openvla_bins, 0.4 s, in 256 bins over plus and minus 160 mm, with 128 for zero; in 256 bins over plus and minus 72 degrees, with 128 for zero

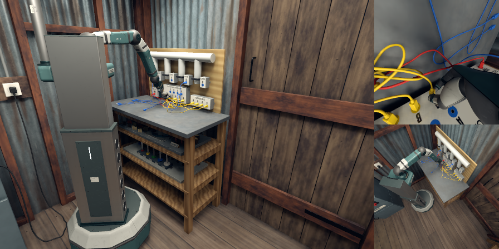R -151 -239 1791, 84 36 41, -54 38 76, 0, tips 16 37 123, 16 58 125, 6 45 63. Base. Camera 1325, 1 -93 -35

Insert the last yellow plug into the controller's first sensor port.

133 125 132 128 129 128 0 128 128 128 128 128 128 128 128 128 128 128 128
